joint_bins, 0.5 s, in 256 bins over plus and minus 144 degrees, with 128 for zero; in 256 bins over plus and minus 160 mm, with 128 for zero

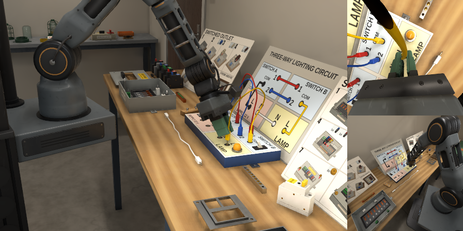R joints 33 35 115 -73 20 108, 428 -311 76, 14 -48 -87, -96 -29 0, 11. Torso joints 564. Base. Camera -266 -1045 492, 54 77 -35, 82 -57 1

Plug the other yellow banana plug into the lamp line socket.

128 130 128 124 128 132 0 128 128 128 128
